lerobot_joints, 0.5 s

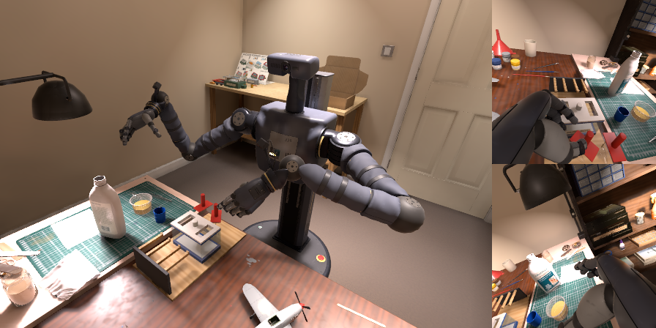R joints 26 47 32 116 74 -92 61, 488 -384 213, 40 76 -51, 89 -46 2, 96, tips 15 -12 123, 21 106 124, 4 106 125, -13 107 122, -28 104 102. L joints 79 50 -69 127 55 -58 104, 507 35 123, 7 -74 -67, -100 -9 0, 14, tips 15 -26 124, 16 -68 126, 7 -43 74, -10 -41 66, -21 -39 60. Torso joints 460. Base. Camera 995 459 593, -72 -52 -47, -60 80 4
{"right_j1.pos": 26.3, "right_j2.pos": 47.0, "right_j3.pos": 32.3, "right_j4.pos": 116.3, "right_j5.pos": 74.1, "right_j6.pos": -91.8, "right_j7.pos": 61.0, "right_grip.pos": 100, "right_thumb_x.pos": 14.9, "right_thumb_y.pos": -12.0, "right_thumb_z.pos": 123.1, "right_index_x.pos": 21.1, "right_index_y.pos": 105.6, "right_index_z.pos": 124.2, "right_middle_x.pos": 3.9, "right_middle_y.pos": 106.3, "right_middle_z.pos": 125.3, "right_ring_x.pos": -12.6, "right_ring_y.pos": 106.7, "right_ring_z.pos": 121.6, "right_little_x.pos": -28.2, "right_little_y.pos": 104.4, "right_little_z.pos": 102.2, "left_j1.pos": 78.6, "left_j2.pos": 49.9, "left_j3.pos": -69.0, "left_j4.pos": 126.5, "left_j5.pos": 55.2, "left_j6.pos": -57.9, "left_j7.pos": 103.8, "left_grip.pos": 15, "left_thumb_x.pos": 15.5, "left_thumb_y.pos": -25.8, "left_thumb_z.pos": 124.5, "left_index_x.pos": 15.6, "left_index_y.pos": -67.5, "left_index_z.pos": 125.8, "left_middle_x.pos": 6.7, "left_middle_y.pos": -42.9, "left_middle_z.pos": 73.7, "left_ring_x.pos": -9.7, "left_ring_y.pos": -40.6, "left_ring_z.pos": 66.5, "left_little_x.pos": -20.9, "left_little_y.pos": -39.5, "left_little_z.pos": 59.7, "t1.pos": 460.3, "forward.pos": 0.0, "left.pos": 0.0, "turn_left.pos": 0.0}

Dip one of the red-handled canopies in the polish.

{"right_j1.pos": 26.3, "right_j2.pos": 47.0, "right_j3.pos": 32.3, "right_j4.pos": 116.3, "right_j5.pos": 74.1, "right_j6.pos": -91.8, "right_j7.pos": 61.0, "right_grip.pos": 100, "right_thumb_x.pos": 14.9, "right_thumb_y.pos": -12.0, "right_thumb_z.pos": 123.1, "right_index_x.pos": 21.1, "right_index_y.pos": 105.6, "right_index_z.pos": 124.3, "right_middle_x.pos": 3.9, "right_middle_y.pos": 106.3, "right_middle_z.pos": 125.3, "right_ring_x.pos": -12.6, "right_ring_y.pos": 106.7, "right_ring_z.pos": 121.6, "right_little_x.pos": -28.2, "right_little_y.pos": 104.3, "right_little_z.pos": 102.2, "left_j1.pos": 75.7, "left_j2.pos": 44.9, "left_j3.pos": -70.8, "left_j4.pos": 125.3, "left_j5.pos": 48.3, "left_j6.pos": -58.8, "left_j7.pos": 107.2, "left_grip.pos": 15, "left_thumb_x.pos": 15.4, "left_thumb_y.pos": -25.3, "left_thumb_z.pos": 124.4, "left_index_x.pos": 15.5, "left_index_y.pos": -67.3, "left_index_z.pos": 125.8, "left_middle_x.pos": 5.7, "left_middle_y.pos": -43.8, "left_middle_z.pos": 74.5, "left_ring_x.pos": -9.7, "left_ring_y.pos": -40.7, "left_ring_z.pos": 66.5, "left_little_x.pos": -21.5, "left_little_y.pos": -39.4, "left_little_z.pos": 59.0, "t1.pos": 460.3, "forward.pos": 0.0, "left.pos": 0.0, "turn_left.pos": 0.0}
